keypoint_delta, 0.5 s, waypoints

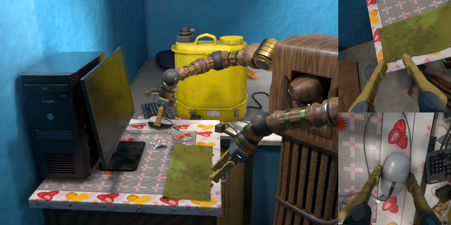R -67 610 1439, -28 96 8, 26 0 96, 59. L 121 569 917, -60 79 10, 17 0 99, 38. Camera 645, -2 37 93, 100 4 0

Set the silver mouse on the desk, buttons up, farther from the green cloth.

R501508500501500507496501491 L500500500499499500499499500
